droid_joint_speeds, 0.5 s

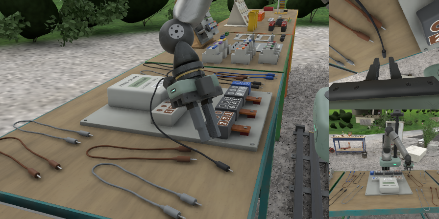R joints 6 40 38 117 7 45 54, 353 260 864, -44 31 -85, -52 -85 -4, 21. Torso joints 503. Base. Camera 205 916 1170, 33 -88 -35, -94 -35 -1

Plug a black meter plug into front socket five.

[-0.05, 0.05, -0.03, -0.04, 0.01, 0.04, 0.07, 0.81, 0.000, 0.000, 0.000, 0.000]
